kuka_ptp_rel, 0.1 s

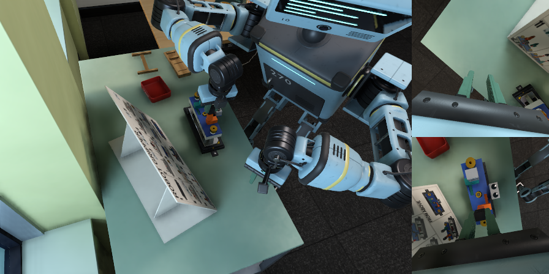R joints 139 30 -93 111 -71 101 20, 423 -131 165, -10 -19 -98, -88 47 0, 21. L joints 125 34 -84 100 94 -97 74, 516 143 129, 0 -1 -100, 13 -99 1, 29. Torso joints 329. Base. Camera 943 226 874, -48 -33 -81, -67 74 9

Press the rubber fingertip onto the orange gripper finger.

R: PTP_REL {A1 -0.31, A2 0.08, A3 -0.17, A4 0.19, A5 -0.36, A6 -0.23, A7 0.06}
R: GRIP(11.3)
